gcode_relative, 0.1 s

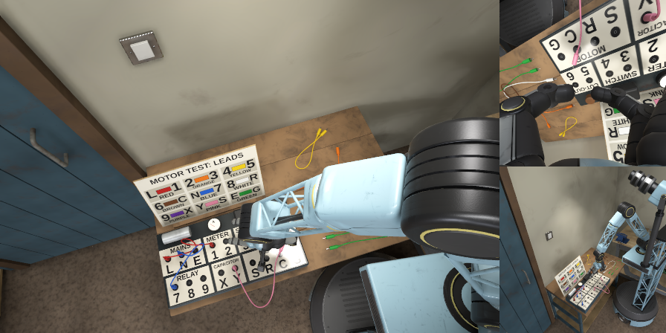R 306 448 197, 6 -14 -99, 34 94 -11, 23, tips 0 -24 158, 30 125 157, 0 22 160, -30 125 157. Camera 108 483 1172, 42 0 -91, -14 -99 -6

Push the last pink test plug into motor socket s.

G91 G1 X-1.3 Y-7.3 Z-13.0 A0.7 B-2.3 C-1.9 S22.2
